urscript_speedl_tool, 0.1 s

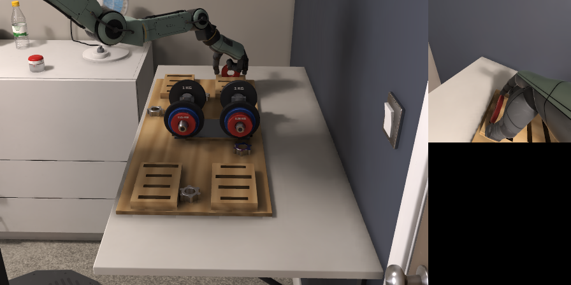R 65 680 1795, 1 95 31, 100 0 -1, 55, tips 19 5 149, 19 107 150, 8 52 89, -13 48 80. Base. Camera 738, 0 48 88, 100 -1 0

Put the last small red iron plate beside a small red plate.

speedl(in_tool([0.000, 0.000, 0.000, 0.00, 0.00, 0.00]), a=5)
rq_move(142)
set_thumb([0.000, 0.030, 0.000])
set_index([0.000, -0.038, 0.000])
set_middle([0.000, 0.000, 0.000])
set_ring([0.000, 0.000, 0.000])
set_base([0.000, 0.000, 0.00])
